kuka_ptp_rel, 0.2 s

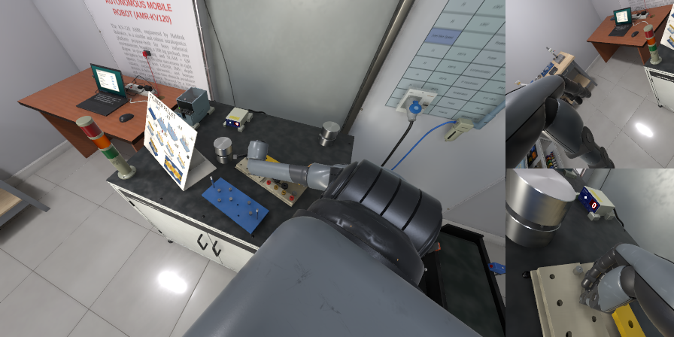R joints 4 48 -27 77 8 -49 79, 530 -514 36, 2 -2 -100, 70 -72 3, 4, tips 17 36 124, 25 58 125, 6 56 125, -13 40 62. L joints -1 93 49 120 98 -98 32, 428 392 634, 0 0 -100, -100 0 0, 96, tips 17 13 122, 29 -106 123, 6 -107 125, -18 -107 121. Torso joints 886. Base. Head -47 51. Camera 102 -55 755, 43 -46 -78, -73 -68 0

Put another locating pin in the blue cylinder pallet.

R: PTP_REL {A1 -0.63, A2 0.85, A3 0.65, A4 1.98, A5 0.64, A6 -1.15, A7 -0.32}
R: GRIP(0.0)
R: SET_ring({ring_x 0.0, ring_y 0.0, ring_z -1.3})
L: PTP_REL {A1 0.00, A2 -0.14, A3 0.14, A4 0.08, A5 -0.02, A6 -0.14, A7 0.00}
